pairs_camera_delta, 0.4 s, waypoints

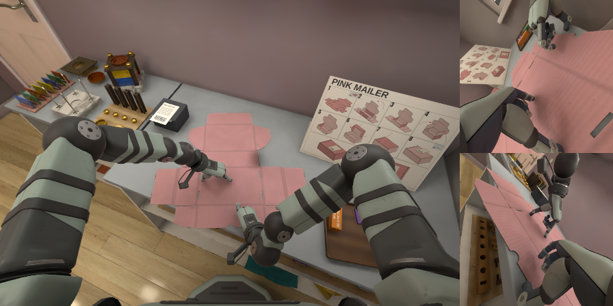R 39 226 709, -5 43 90, -26 -88 40, 32, tips 13 9 91, 13 69 91, 5 37 62, -9 34 55. L -48 99 794, -2 49 87, -100 0 -2, 61, tips 13 11 102, 13 -90 103, 5 -36 62, -8 -34 55. Base. Head 0 54. Camera 713, 0 -58 -81

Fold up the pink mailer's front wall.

R: position x=+0 y=-5 z=+8 rotation rx=-0.1 ry=+0.0 rz=+0.0 grip=+1 thumb thumb_x=+0 thumb_y=+0 thumb_z=+0 index index_x=+0 index_y=+0 index_z=+1 middle middle_x=+0 middle_y=-1 middle_z=+1 | L: position x=-2 y=+12 z=+14 rotation rx=-0.6 ry=-0.3 rz=+0.3 grip=-15 thumb thumb_x=-1 thumb_y=-6 thumb_z=+1 index index_x=+1 index_y=-2 index_z=-2 middle middle_x=+0 middle_y=+0 middle_z=+0 ring ring_x=+0 ring_y=+0 ring_z=+0 | base forward=+0 left=+0 turn_left=+0.0
